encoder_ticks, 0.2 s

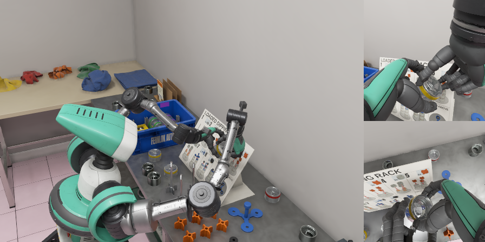R joints 122 29 -72 70 100 -101 94, 590 -65 279, -27 66 -70, 65 -41 -64, 60, tips 15 10 125, 23 84 125, 5 85 125, -10 43 56, -22 42 51. L joints 145 13 -100 100 65 -90 131, 576 -52 278, 55 -23 -81, -72 -61 -32, 74, tips 15 -3 125, 23 -91 126, 6 -92 125, -10 -40 66, -21 -39 59. Torso joints 143. Base. Camera -87 -1046 1059, 38 79 -49, 90 -43 1
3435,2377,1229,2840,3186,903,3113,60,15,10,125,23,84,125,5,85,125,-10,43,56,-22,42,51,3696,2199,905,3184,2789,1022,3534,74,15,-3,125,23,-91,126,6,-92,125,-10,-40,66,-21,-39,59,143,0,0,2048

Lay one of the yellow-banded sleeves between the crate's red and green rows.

3436,2377,1230,2839,3187,902,3113,45,15,28,123,23,74,124,5,75,124,-10,42,56,-21,42,51,3692,2199,900,3188,2780,1026,3542,67,15,-7,125,23,-87,126,6,-87,125,-10,-40,66,-21,-39,59,144,0,0,2048
